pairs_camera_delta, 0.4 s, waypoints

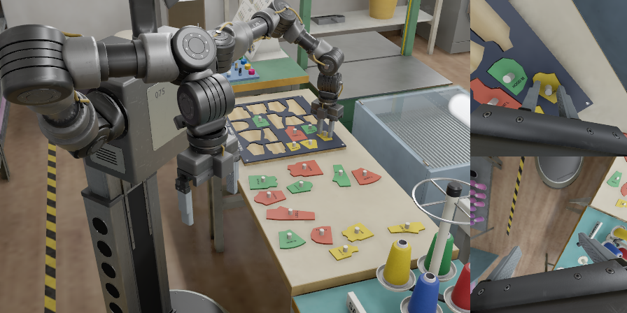R -45 83 988, 1 84 54, 65 -42 64, 110. L 335 -89 2005, 2 84 54, 78 33 -53, 32. Base. Camera 1033, -1 -84 -54

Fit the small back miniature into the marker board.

R: position x=+0 y=+0 z=+0 | L: position x=+0 y=-10 z=-33 | base forward=+0 left=+0 turn_left=+0.0
